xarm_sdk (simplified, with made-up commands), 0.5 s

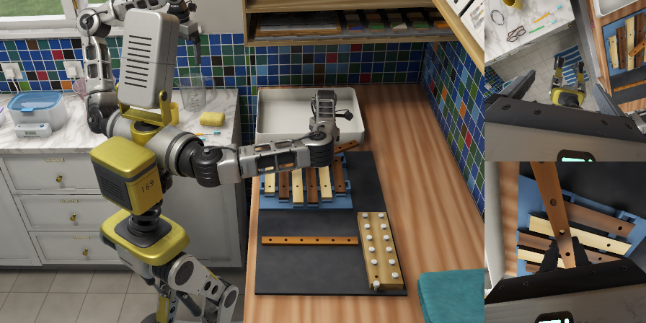R 515 -307 93, 0 0 -100, -43 -90 0, 27. L 323 111 426, 0 0 -100, 0 -100 0, 110. Base. Camera -727 -1005 1132, 61 52 -60, 62 -78 -6
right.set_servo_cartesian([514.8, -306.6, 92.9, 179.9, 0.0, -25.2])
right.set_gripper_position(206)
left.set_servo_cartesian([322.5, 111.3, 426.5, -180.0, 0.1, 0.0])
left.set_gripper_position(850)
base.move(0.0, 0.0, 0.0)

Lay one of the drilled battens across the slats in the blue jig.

right.set_servo_cartesian([505.0, -267.7, 90.3, 179.9, -0.1, -45.2])
right.set_gripper_position(3)
left.set_servo_cartesian([322.4, 111.4, 427.0, -180.0, 0.0, 0.0])
base.move(-0.1, 0.0, 0.0)
